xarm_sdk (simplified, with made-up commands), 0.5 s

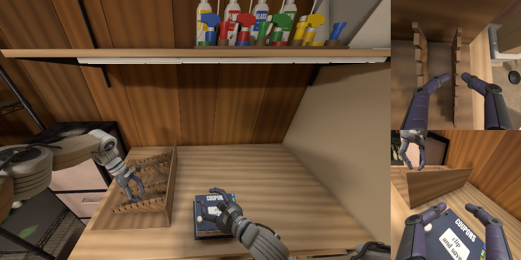R 390 -59 1017, 79 50 -36, 61 -72 33, 36, tips 0 -27 146, 0 26 147. L 455 232 943, -19 -44 -88, -98 -1 21, 21, tips 0 19 146, 0 -19 147. Base. Head -2 32. Camera 106 -3 1503, 85 -3 -53, -3 -100 0
right.set_servo_cartesian([390.0, -59.1, 1016.7, 137.4, -60.6, 78.7])
right.set_gripper_position(246)
right.move_thumb(0.0, -26.8, 146.0)
right.move_index(0.0, 26.3, 146.9)
left.set_servo_cartesian([455.2, 232.1, 943.2, 166.5, -25.1, -83.4])
left.set_gripper_position(144)
left.move_thumb(0.0, 19.1, 145.7)
left.move_index(0.0, -18.9, 146.6)
base.move(0.0, 0.0, 0.0)
head.move(-1.9, 32.0)

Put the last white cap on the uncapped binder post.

right.set_servo_cartesian([389.9, -58.8, 1016.9, 137.4, -60.6, 78.7])
right.move_thumb(0.0, -27.3, 146.0)
right.move_index(0.0, 26.1, 147.0)
left.set_servo_cartesian([424.0, 212.3, 988.2, 173.9, -27.5, -111.6])
left.set_gripper_position(177)
left.move_thumb(0.0, 21.6, 145.6)
left.move_index(0.0, -21.9, 146.6)
base.move(0.1, 0.1, 0.0)
head.move(-1.8, 32.1)
